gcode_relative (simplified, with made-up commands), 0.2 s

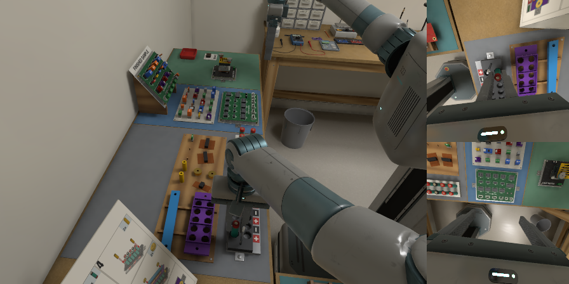R 493 -322 268, 0 0 -100, 0 -100 0, 128. L 528 325 57, 0 0 -100, 100 7 0, 24. Base. Camera 539 695 669, 11 -74 -67, -98 -17 3

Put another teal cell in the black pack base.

T2 G91 G1 X-0.3 Y0.1 Z4.0 A0.0 B0.0 C0.0 S31.7
